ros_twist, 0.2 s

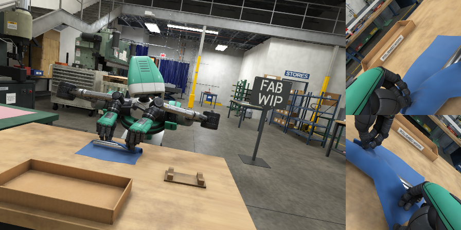R 498 -65 865, 0 1 -100, 100 -5 0, 32, tips 14 24 124, 24 70 126, 6 71 125, -10 40 66, -21 39 59. L 590 86 889, 7 -2 -100, -94 34 -8, 0, tips 18 -47 124, 24 -60 124, 6 -50 126, -10 -43 56, -22 -42 51. Base. Camera 1367 283 1202, -98 -6 -18, -9 98 16

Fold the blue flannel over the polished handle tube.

right_twist: {linear: {x: 0.000, y: 0.000, z: 0.000}, angular: {x: 0.00, y: 0.00, z: 0.00}}
right_gripper: {position: 0.022}
right_thumb: {thumb_x: 0.000, thumb_y: 0.021, thumb_z: -0.002}
right_index: {index_x: -0.001, index_y: -0.023, index_z: -0.001}
right_middle: {middle_x: 0.000, middle_y: -0.020, middle_z: -0.002}
right_ring: {ring_x: 0.000, ring_y: 0.000, ring_z: 0.000}
right_little: {little_x: 0.000, little_y: 0.000, little_z: 0.000}
left_twist: {linear: {x: 0.000, y: 0.000, z: 0.000}, angular: {x: 0.00, y: 0.00, z: 0.00}}
left_gripper: {position: 0.000}
left_thumb: {thumb_x: 0.000, thumb_y: 0.000, thumb_z: 0.000}
left_index: {index_x: 0.000, index_y: 0.000, index_z: 0.000}
left_middle: {middle_x: 0.000, middle_y: 0.000, middle_z: 0.000}
left_ring: {ring_x: 0.000, ring_y: 0.000, ring_z: 0.000}
left_little: {little_x: 0.000, little_y: 0.000, little_z: 0.000}
cmd_vel: {linear: {x: 0.000, y: 0.000}, angular: {z: 0.00}}
